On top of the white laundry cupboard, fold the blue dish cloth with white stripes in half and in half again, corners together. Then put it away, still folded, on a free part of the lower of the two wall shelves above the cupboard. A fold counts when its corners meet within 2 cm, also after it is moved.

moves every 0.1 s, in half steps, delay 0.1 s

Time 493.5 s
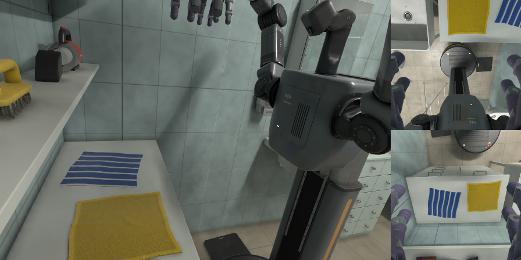C520 R513472487500600500532500405151t522413676i522587676m478587676r478413676e585457547 L498478393500600500468500595151t522588676i522412676m478412676r478588676e591452360

hold
R500504500 L500504500
R500514500e500514500 L500514500e500514500
R500526500e500528500 L501526498e500530500
R500538500e500538500 L501538498e500540500
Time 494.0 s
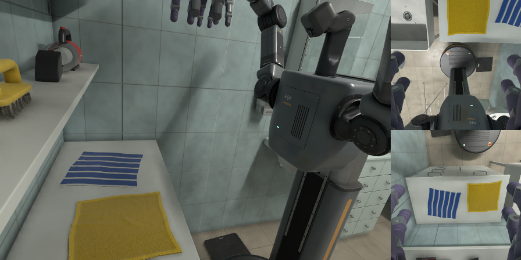C520 R514474487500600500532500405151t522413676i522587676m478587676r478413676e585458547 L498480393500600500468500595151t522588676i522412676m478412676r478588676e591453360

R500548500e500542503 L498548499e503542497
R500552500e502544504 L500552500e501542496
R500544500e502542501 L500544500e501542498
R500538500e500540500 L500538500e499540502
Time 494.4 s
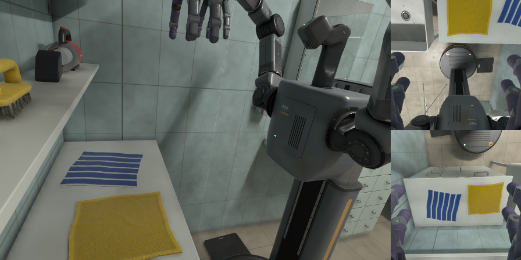C520 R513485487500600500532500405151t522413676i522587676m478587676r478413676e585467548 L498491393500600500468500595151t522588676i522412676m478412676r478588676e592462360

R501538498e500540500 L500538500e500540500
R501540498e500540500 L502540501e500540500
R500540500e500540500 L500540500e500540500
R500538500e500540500 L500538500e500540500
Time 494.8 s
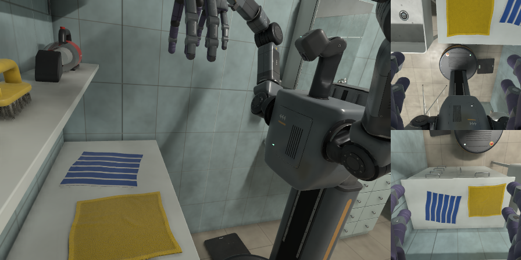C520 R514493487500600500532500405151t522413676i522587676m478587676r478413676e585476548 L498499393500600500468500595151t522588676i522412676m478412676r478588676e591471360

R500538500e500540500 L500538500e500540500
R500540500e500540500 L500540500e500540500
R500540500e500540500 L500540500e500540500
R500536500e498540499 L500536500e500540503
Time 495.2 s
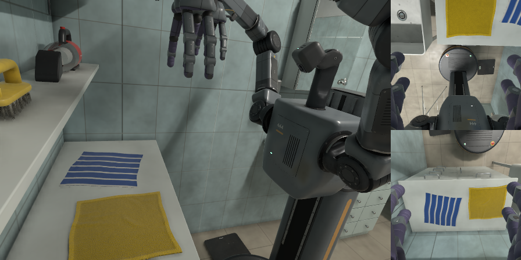C520 R513501487500600500532500405151t522413676i522587676m478587676r478413676e585485548 L498507393500600500468500595151t522588676i522412676m478412676r478588676e591479360

R500526500e498536493 L500526500e498540506
R500514500e499522494 L501514498e498524506
Le499508502
R503500500
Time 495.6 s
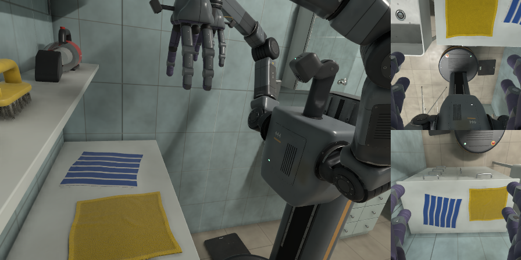C520 R513507487500600500532500405151t522413676i522587676m478587676r478413676e585492547 L498513393500600500468500595151t522588676i522412676m478412676r478588676e591487361

L502500501
hold
Rt500501500i500499500m500499500r500501500 Lt500499500i500501500m500501500r500499500
R491526511t500509500i500491500m500491500r500509500e489514522 L492522506500508500500t500491500i500509500m500509500r500491500e490508484
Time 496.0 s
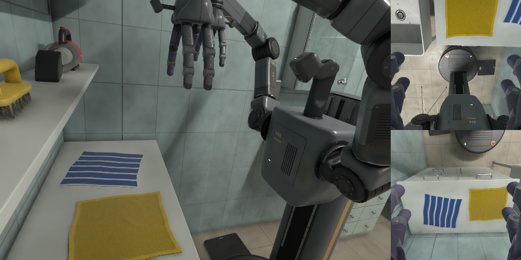C520 R514507487500600500532500405151t522413676i522587676m478587676r478413676e585492547 L498513393500600500468500595151t522588676i522412676m478412676r478588676e591487361

R480564527500502500500t500512500i500488500m500488500r500512500e486532545 L481554520502520501500t500488500i500512500m500512500r500488500e472526461
R469588537500504500500t500511500i500489500m500489500r500511500e489540551 L470574530502526501500t500489500i500511500m500511500r500489500e458540450
R466596542500504500500t500507500i500489500m500489500r500510500 L468578533500528503500t500493500i500511500m500511500r500489500e461538460
R468594541500504500500t500505500i500489500m500489500r500511500 L472576531502528504500t500495500i500511500m500511500r500489500
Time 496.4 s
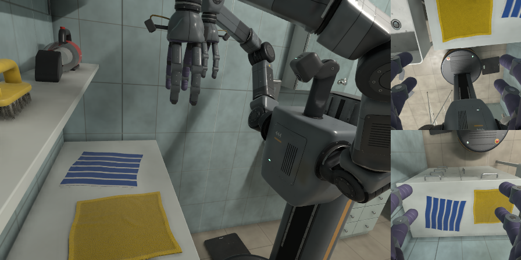C520 R509522493500600500530500405129t522426676i522574676m478574676r478426676e583498555 L493525398499600501483499599129t522574676i522426676m478426676r478574676e585492354

R474592538500504500500t500505500i500489500m500489500r500511500 L476574529503528503500t500495500i500511500m500511500r500489500
R474590538t500506500i500491500m500491500r500509500 L476574529503528503500t500494500i500511500m500511500r500489500
R471592538500504500500t500508500i500496500m500496500r500504500 L473576530502528504500t500493500i500511500m500511500r500489500
R470594540t500508500i500497500m500497500r500503500 L470578530502528504500t500492500i500511500m500511500r500489500e476518498
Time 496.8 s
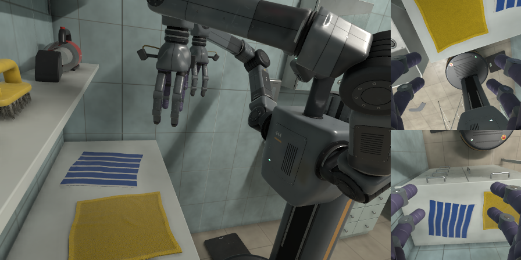C520 R502542501500600500528500404109t522433676i522561676m478561676r478438676e581507564 L487542405498600502505498600108t522567676i522440676m478440676r478560676e579498350

R470592540502504501500t500500501i500494500m500494500r500506500 L472578531502528504500t500491500i500511500m500511500r500488500e473518501
R471590538502504501500t500508500i500480499m500480499r500520499 L473576530502528504500t500491500i500512500m500512500r500488500e469522500
R472592537t500501500i500499500m500499500r500501500 L474574528503528503500t500491500i500512500m500512500r500488500e467524502
R466592532502504501500t500512499i500491500m500491500r500509500 L471578528503528503500t500491500i500511500m500511500r500490500
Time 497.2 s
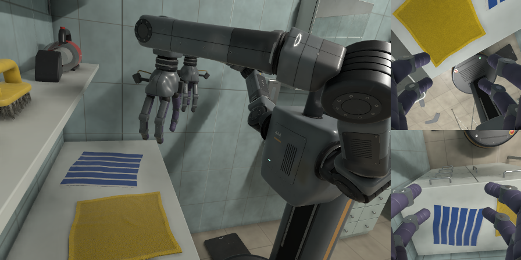C520 R496561509501600500525500403096t522438677i522553676m478553676r478446676e579516571 L481557411496600503524498597086t522557676i522452676m478452676r478548676e572502350

R457590524t500499499i500510500m500510500r500490500 L469582531502530504500t500491500i500505500m500505500r500495500
R445586509500504500500 L470582533502532504500t500489500i500504500m500504500r500497500
R438582493500506500500 L470582533502534504500t500498500
R437568482e430524499 L473572530502532504500t500494499i500512498m500512498r500487498e468530510
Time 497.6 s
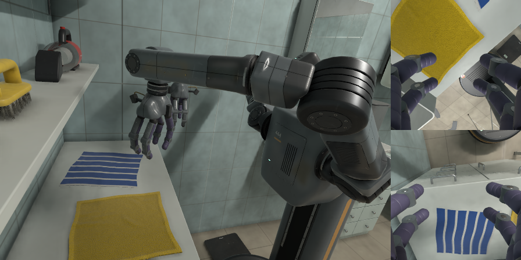C520 R485583514501600500522500402096t522442676i522557676m478557676r478443676e574522574 L474577419495600506549497587063t522543676i522461676m478461676r478539676e564510351

R442550473500502503500e427542504 L478558523502526504500t500495500i500501500m500501500r500499500e475524511
R448538472500504503500i500501500m500501500e430538499 L483546520503522503500t500492499i500507498m500507498r500492498e476524506
R449534471e442512486 L485544521503522503500t500497500i500495500m500495500r500505500e476524506
R447534469499504502500 L482548519502522504500
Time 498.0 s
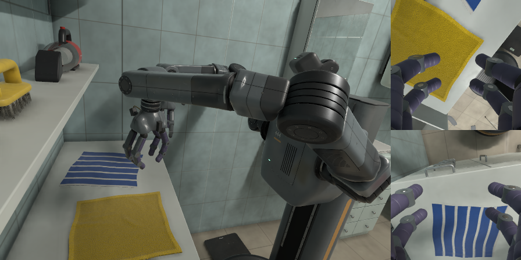C520 R473595509501600501519500402099t522441676i522559676m478559676r478441676e558528573 L469590424495600508565497576050t522537676i522468675m478468675r478532675e557516353

R447536467499504502500 L483550517500524503500
R441538464 L481550520500524503500r500503501
R437540463500502503500 L478554523502526504500i500499501m500499501
R431544461499504502500 L477560525503528503500
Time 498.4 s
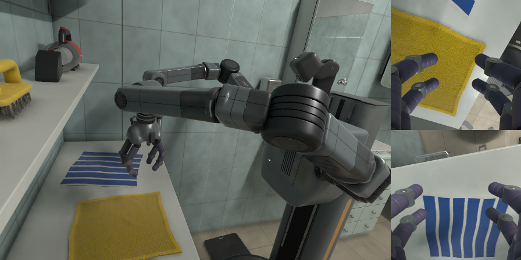C520 R460603502501600501517501401099t522441676i522559676m478559676r478441676e546524565 L465601429495599510578498562055t522537676i522463675m478463675r478538676e551522356

R426550454497504503500 L477566528503530503500
R423554452497504503500 L474568528502532504500e472540524
R420552452497504503500 L473570530502534504500
R432544460497504503500 L480558525502528504500
